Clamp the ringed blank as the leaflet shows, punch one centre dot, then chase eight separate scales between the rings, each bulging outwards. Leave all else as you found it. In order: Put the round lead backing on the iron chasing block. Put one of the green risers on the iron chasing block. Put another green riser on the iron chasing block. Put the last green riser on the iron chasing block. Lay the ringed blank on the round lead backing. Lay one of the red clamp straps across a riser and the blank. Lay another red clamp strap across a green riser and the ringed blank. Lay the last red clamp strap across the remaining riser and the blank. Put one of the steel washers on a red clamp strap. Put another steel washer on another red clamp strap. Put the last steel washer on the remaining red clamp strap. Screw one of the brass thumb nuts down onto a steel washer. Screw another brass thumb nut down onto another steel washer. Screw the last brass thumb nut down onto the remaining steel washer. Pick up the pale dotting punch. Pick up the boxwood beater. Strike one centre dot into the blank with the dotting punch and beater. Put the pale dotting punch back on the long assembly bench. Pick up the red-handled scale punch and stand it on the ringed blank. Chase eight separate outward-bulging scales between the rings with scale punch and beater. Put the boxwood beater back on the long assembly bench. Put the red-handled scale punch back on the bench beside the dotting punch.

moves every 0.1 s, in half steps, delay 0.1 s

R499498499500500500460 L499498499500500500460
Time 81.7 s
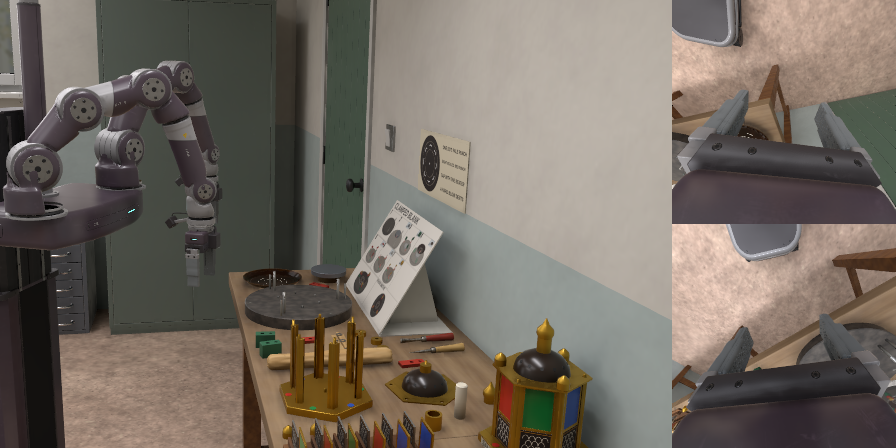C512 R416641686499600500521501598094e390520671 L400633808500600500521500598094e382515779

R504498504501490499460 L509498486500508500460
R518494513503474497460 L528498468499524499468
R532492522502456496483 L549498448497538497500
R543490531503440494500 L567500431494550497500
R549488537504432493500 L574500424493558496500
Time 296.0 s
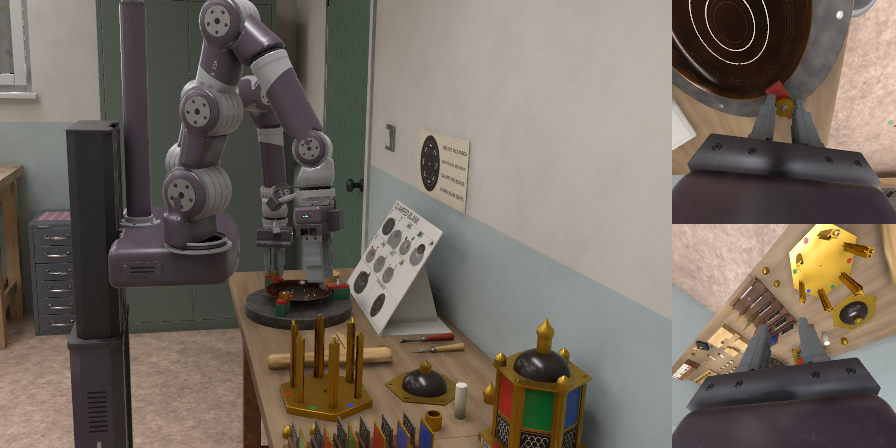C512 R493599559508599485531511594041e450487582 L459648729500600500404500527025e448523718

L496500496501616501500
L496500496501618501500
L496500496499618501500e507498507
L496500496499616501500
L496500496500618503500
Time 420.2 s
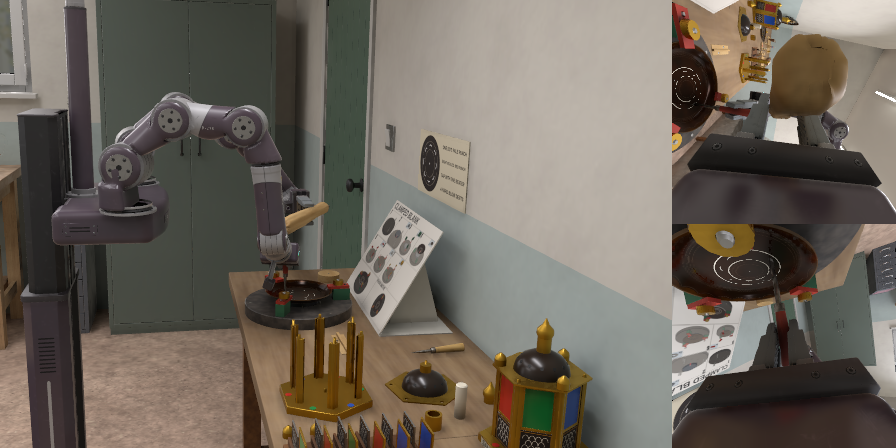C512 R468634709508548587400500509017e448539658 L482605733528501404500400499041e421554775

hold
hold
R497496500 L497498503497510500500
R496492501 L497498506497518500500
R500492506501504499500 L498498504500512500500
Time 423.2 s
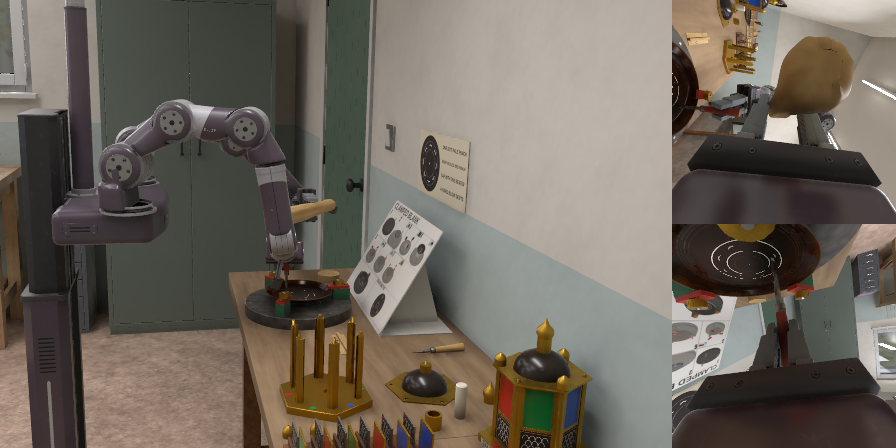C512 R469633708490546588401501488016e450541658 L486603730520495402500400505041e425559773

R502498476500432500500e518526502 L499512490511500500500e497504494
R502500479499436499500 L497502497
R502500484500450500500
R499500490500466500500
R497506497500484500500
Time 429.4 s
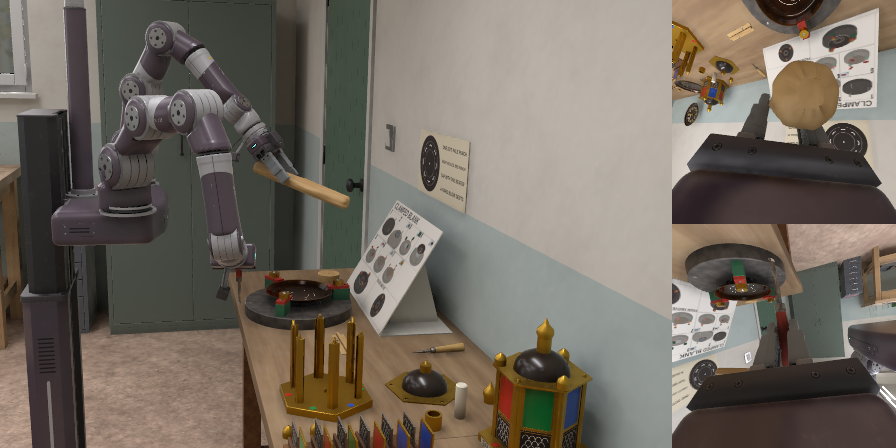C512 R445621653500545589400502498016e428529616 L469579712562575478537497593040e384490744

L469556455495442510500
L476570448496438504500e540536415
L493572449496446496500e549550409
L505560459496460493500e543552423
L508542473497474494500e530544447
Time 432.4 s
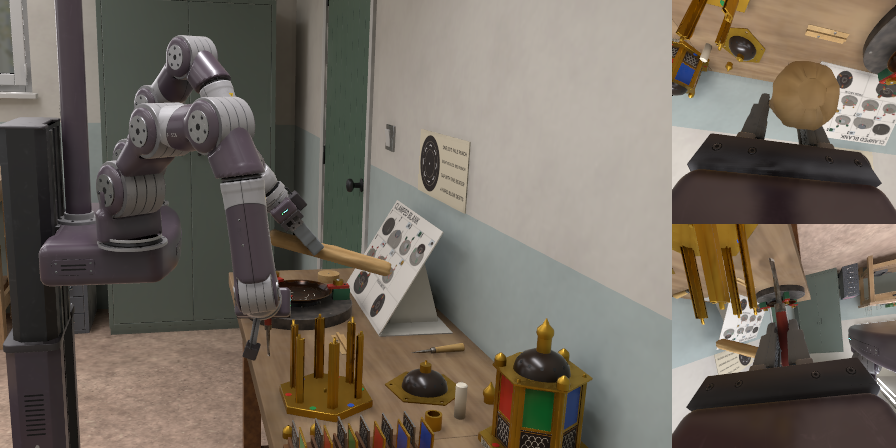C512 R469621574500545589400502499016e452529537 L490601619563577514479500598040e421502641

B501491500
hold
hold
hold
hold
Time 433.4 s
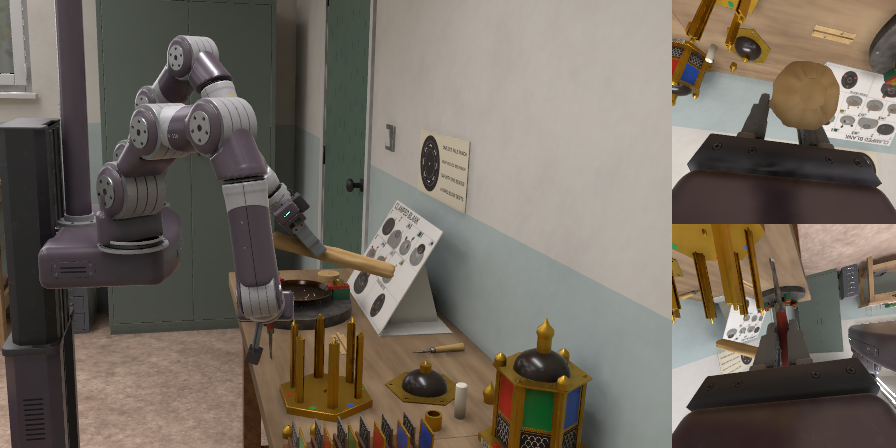C512 R470621572500545589400502499016e453529535 L490601617563576514479500598040e422502638

L497546503
L497570503
L496582504499500499500
L494596508
L494596508497502500500
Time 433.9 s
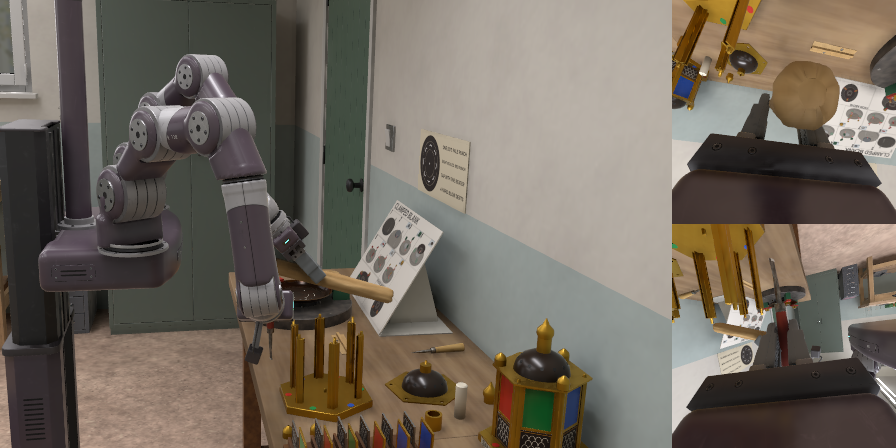C512 R470621572500545589400502499016e453529535 L490621618563576514479500598040e430515632

L494594506
L494590506
L493580504
L494570503499500499500
L496564501
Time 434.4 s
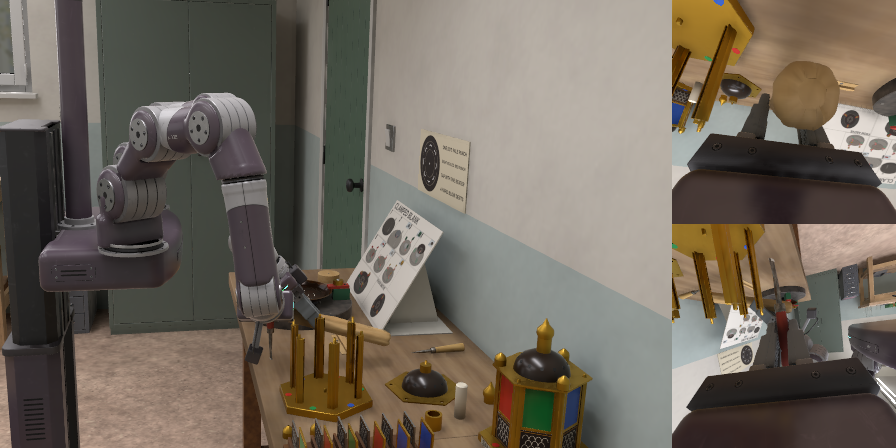C512 R470621572500545589400502499016e453529535 L490642619563577513479501598040e436531627

L496560501
L496550501
L497540503
L497534503
L496532501
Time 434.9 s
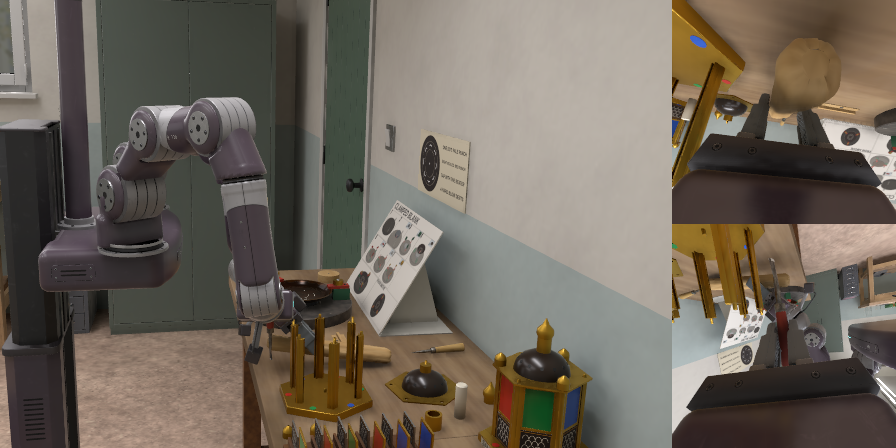C512 R470621572500545589400502499016e453529535 L490658619563576513479501598040e440547624

L496528501
L499524501
L499514501
hold
L496500501
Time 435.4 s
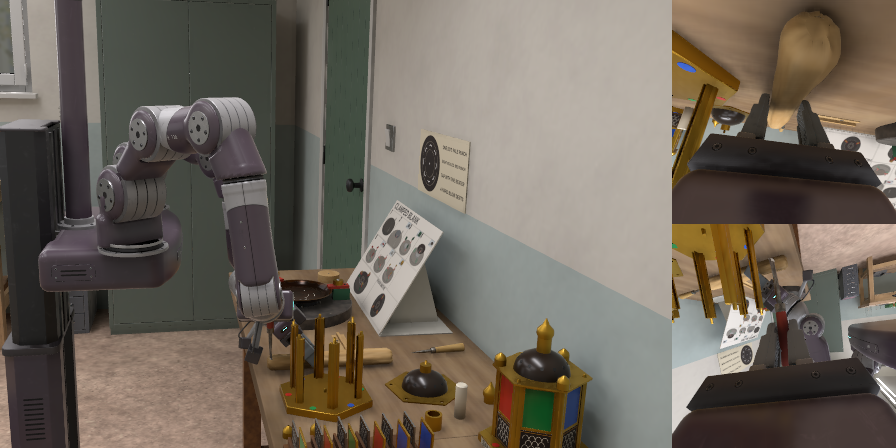C512 R470621572500545589400502499016e453529535 L490663619564576513479501598040e440552623

hold
L499496501500500500500
hold
hold
hold
L499498501500500500512
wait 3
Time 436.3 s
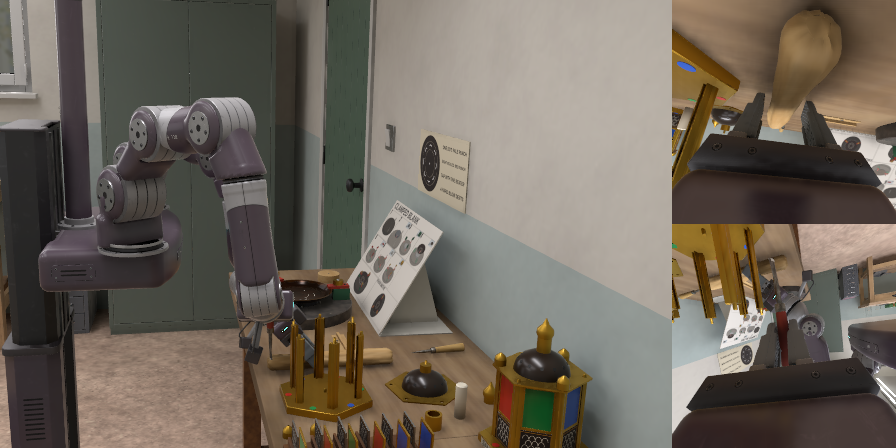C512 R470621572500545589400502499016e453529535 L490663619563576513479501598052e441552623

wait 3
L496484501
L496466501
L496448501
L497438503
L499428501
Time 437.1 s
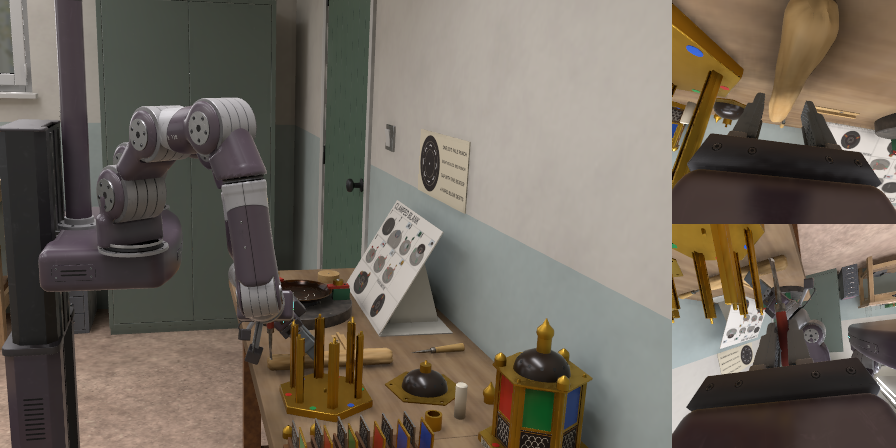C512 R470621572500545589400502499016e453529535 L490655619563576513479501598052e439543625

L500422503500500500500
L500432503
L499450501
L499472501
hold
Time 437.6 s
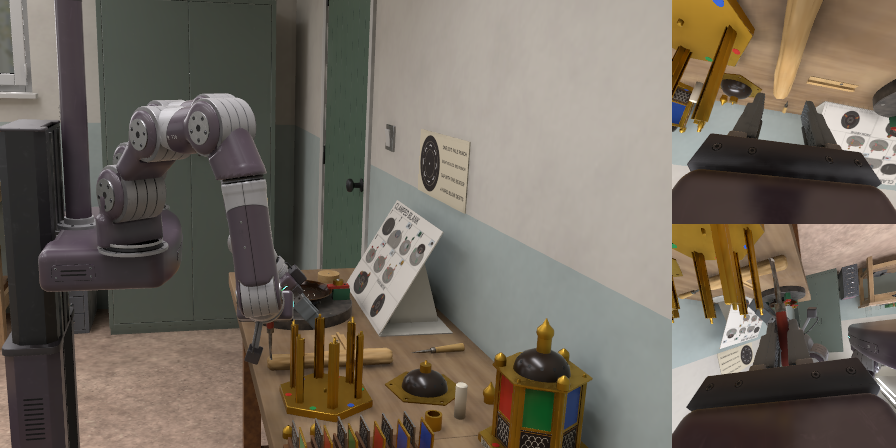C512 R470621572500545589400502499016e453529535 L490639619563577512480501598052e435530628

hold
L499498501
hold
L498496507
L505490523503496500500
L511482547507492502500
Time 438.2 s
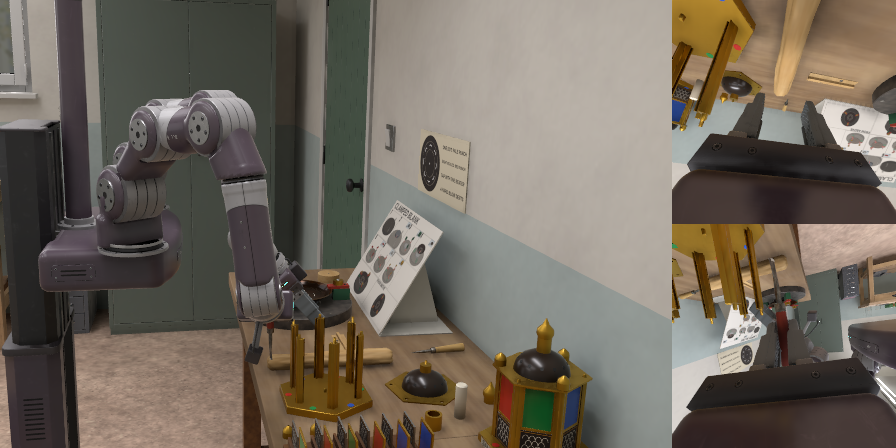C512 R470621572500545589400502499016e453529535 L490638620563577513479501598052e436529629

L518474574511488503500
L520466600515484507500
L518458626518480510500
L509452649521476513500
L493448670521472519500
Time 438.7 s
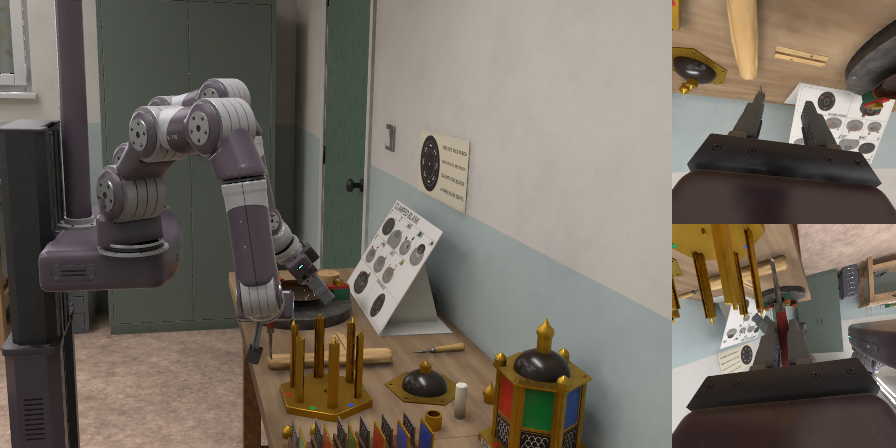C512 R470621572500545589400502499016e453529535 L495630645555578531467487593052e440520643

L474444679519470526500
L451442684515470530500
L429444683510468534500
L406444672503468535500e462450597
L388446653493470537500e447450592
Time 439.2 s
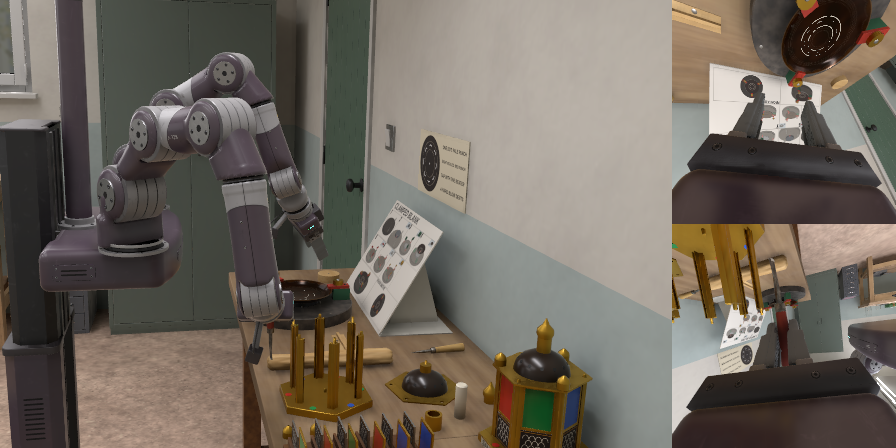C512 R470621572500545589400502499016e453529535 L485615691524583550451465580052e436506669

L373448634485472534500e434450585
L370454607478476529500e429454570
L372456583472480523500e422458557
L380458559470482515500e420462540
L389460542470484506500e419466525
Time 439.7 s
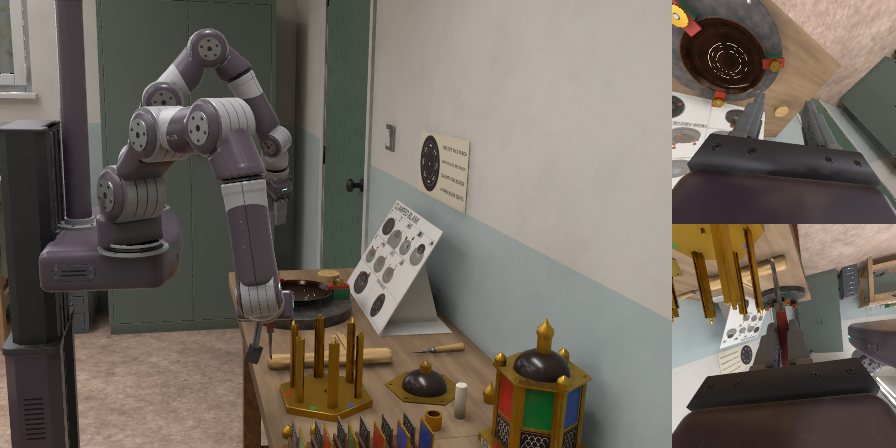C512 R470620572500545589400502499016e453529535 L453603720493593535443467576052e415493686

L403464529472488499500e420472512
L417466518475492494500e428478499
L430468511479494490500e435480490
L446470507485496487500e447484484
L457474505489498486500e455488482
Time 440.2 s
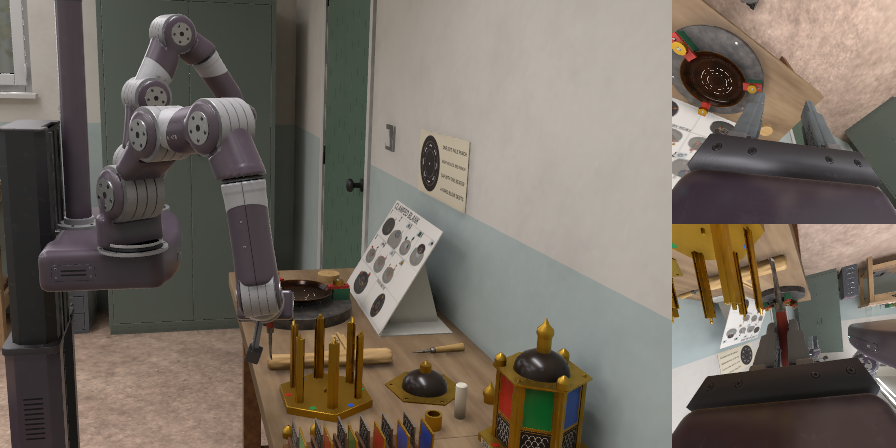C512 R470620572500545589400502499016e453529535 L432594726496599512436489576052e397487686

L467480503492498486500e467492482
L476484504495498489500e475494485
L484488504499498493500e483496488
L490492504499500496500e490498493
Le497500497
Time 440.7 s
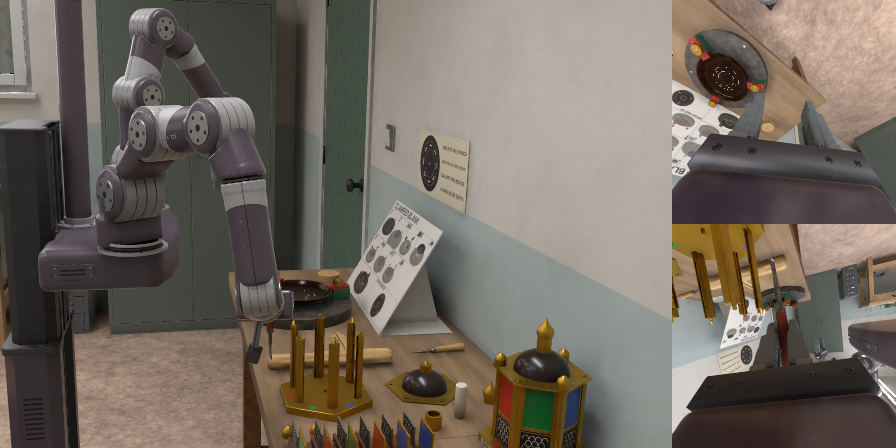C512 R470620572500545589400502499016e453529535 L425590727507600507434499575052e391486682

hold
hold
hold
hold
L500502503
hold
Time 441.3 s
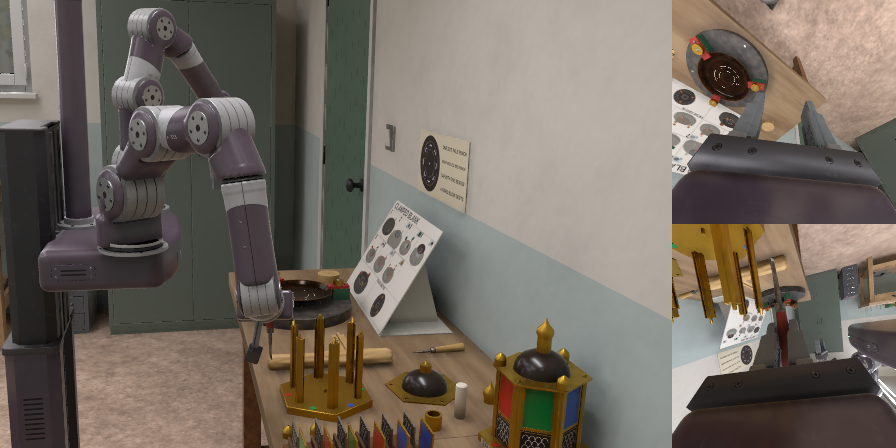C512 R470620572500545589400502499016e453529535 L425589727507600506434500576052e390486682

hold
hold
R505486509490508512500
R514470520480518525500
R520456533468528536500
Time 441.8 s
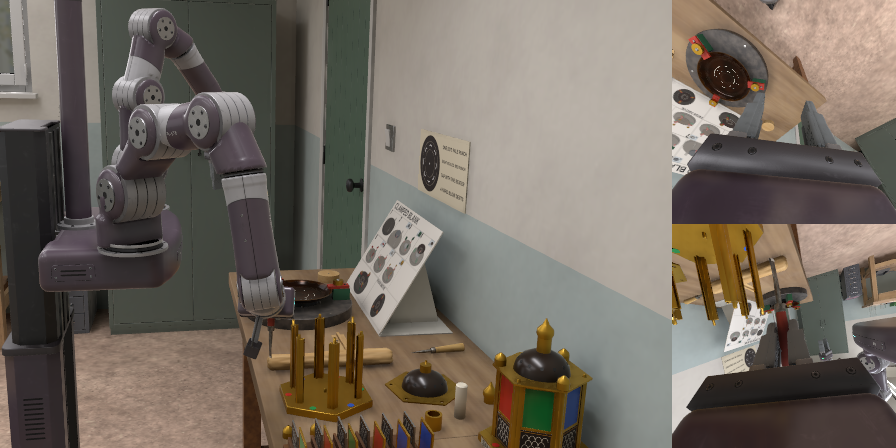C512 R472618574501552586400493505016e452523540 L425589727507600506434500576052e391486683

R526452542462534544500
R531458548459540547500
R535468552459544544500
R540484556459550541500
R542496562458552537500
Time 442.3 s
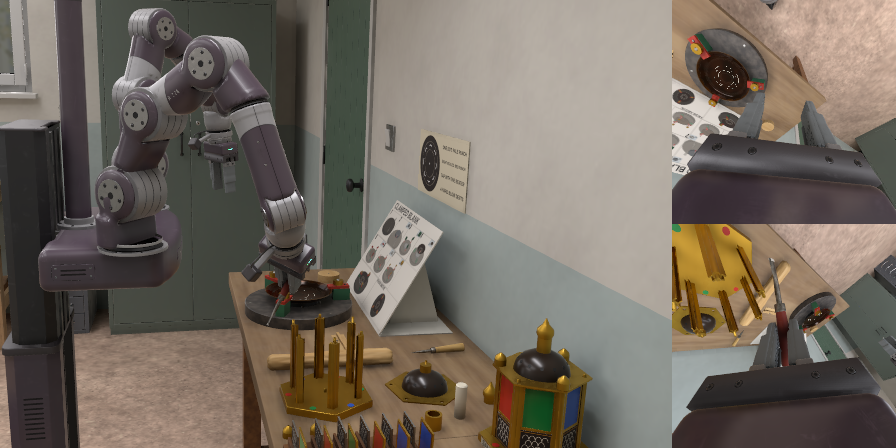C512 R480609587501581559420465550016e447503564 L425590727507600506434500576052e391486683

R542500562458554534500
R544500563458556531500
R544502561461556526500
R540502556463552519500
R529500542471542513500
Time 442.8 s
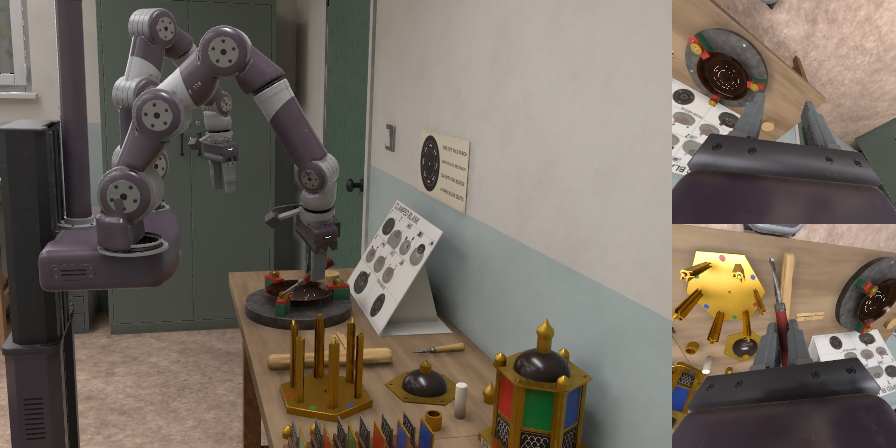C512 R492610603497597524464477591016e449500585 L425590728507600506434500576052e391486683

R515498524483528508500
R505500509493514501500
hold
hold
hold
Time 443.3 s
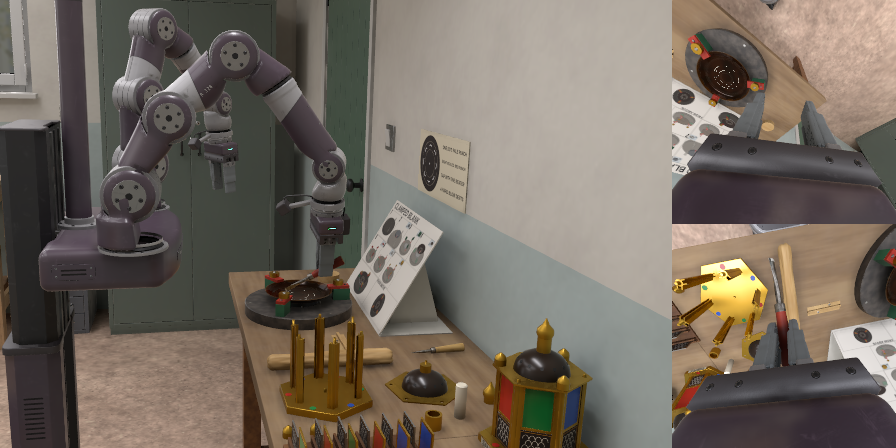C512 R494610607497599516477484596016e450501589 L425590727508600506434500576052e391486683

hold
hold
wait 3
B503501500
R499498499 B510505500
B521511500
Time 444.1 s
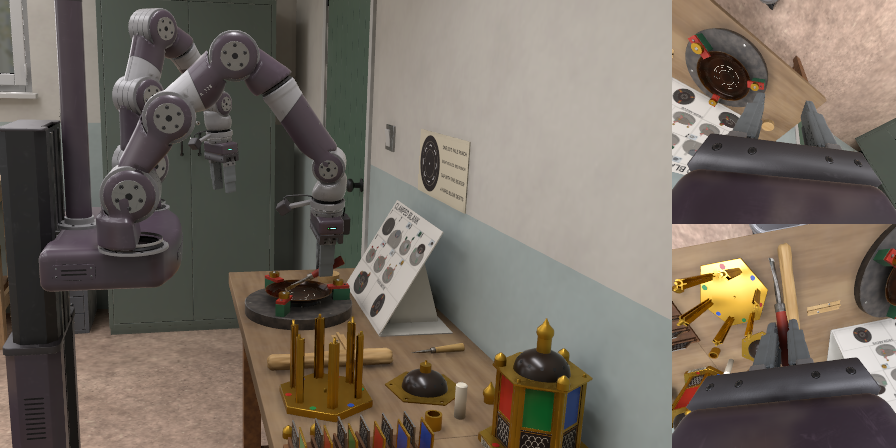C512 R495610607497599516477484596016e452501590 L426589728508599506434500576052e392486684

B532517500
B541522500
B548526500
B554529499
B558530499
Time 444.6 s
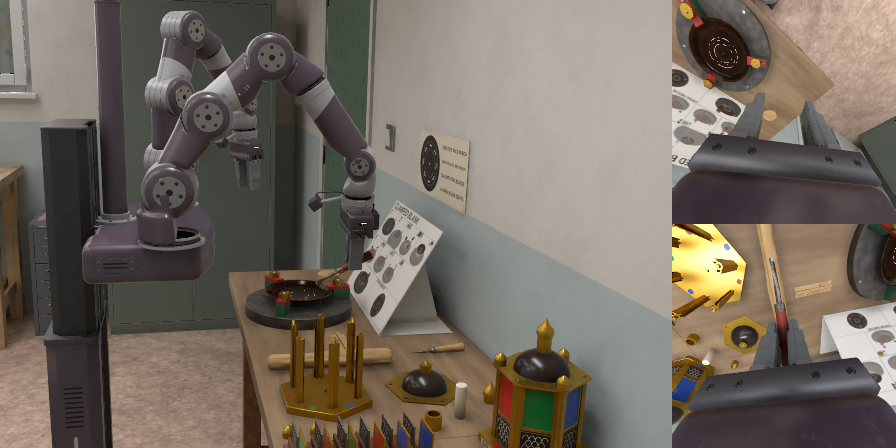C512 R515610624497599516477484596016e472501607 L446590745508600506435500576052e412486700

B557530500
B555529500
R496498496 B552528500
R496498496500500500500 B546525500
B538520500
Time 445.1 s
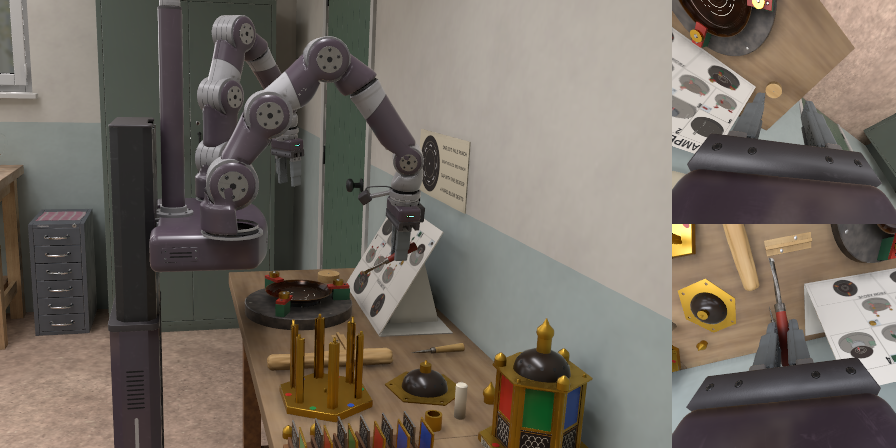C512 R541611646497599516477484596016e496501628 L472590767507600506435500576052e436486721

R494496497 B528514499
B517509499
B507504500
hold
hold
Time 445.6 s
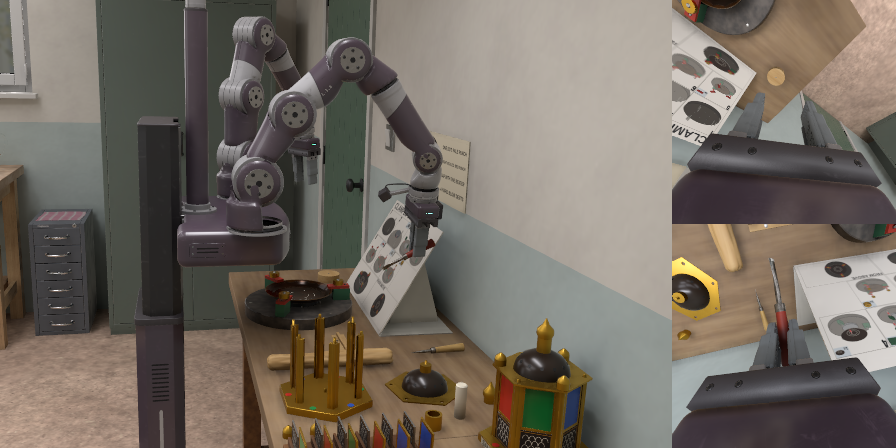C512 R547610651497599516477484596016e503501634 L478590772508600506435500576052e443486727

hold
hold
hold
hold
hold
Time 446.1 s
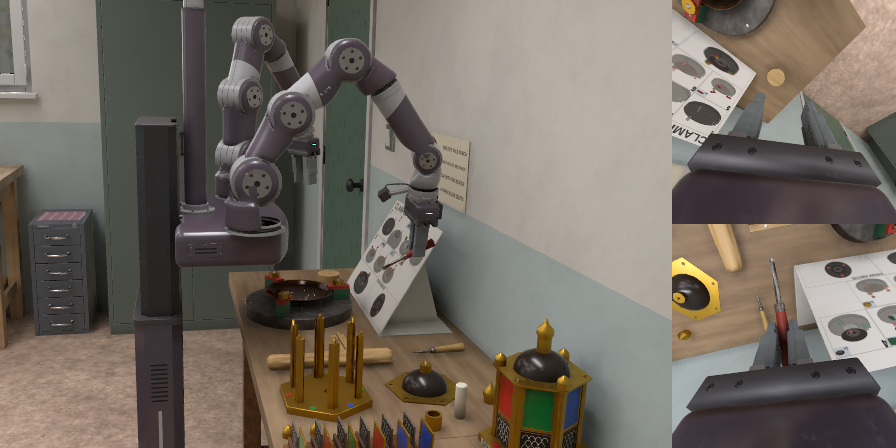C512 R548610651497599516477484596016e504501634 L479590772507600506435500576052e444486727

R493496496
R476486487
R457480478
R437492463
R431516453
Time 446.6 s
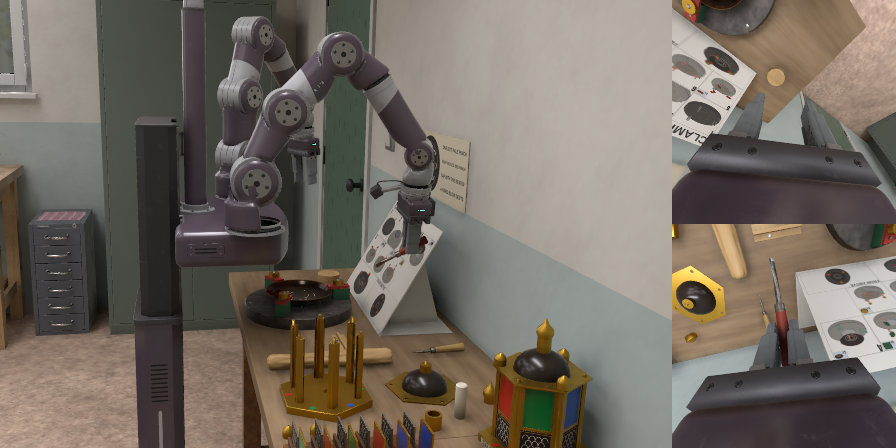C512 R540608647498599516477484596016e498497631 L479590772507600506435500576052e444486727

R459554459
R498584477
R538588502
R563578526
R574570537
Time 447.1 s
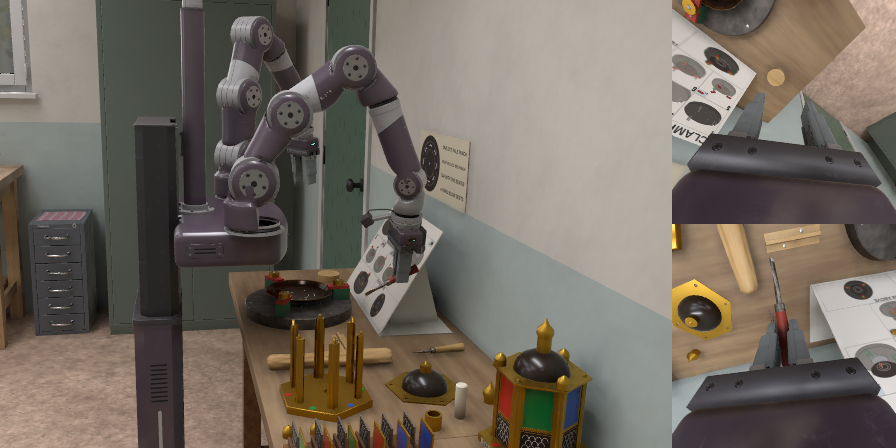C512 R542627644496599516477484596016e511509631 L479590772508600506435500576052e444486727

R575568539
R575568539
R573566539
R558566536
R540566534
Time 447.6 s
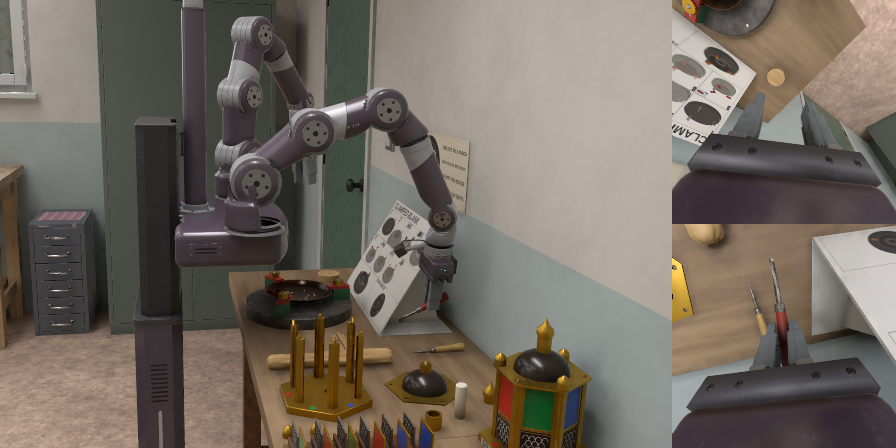C512 R560646654496599515477484596016e526530638 L479590772508600506435500576052e444486727

R519566532
R502562528
R495552521
R497540514
R497534508
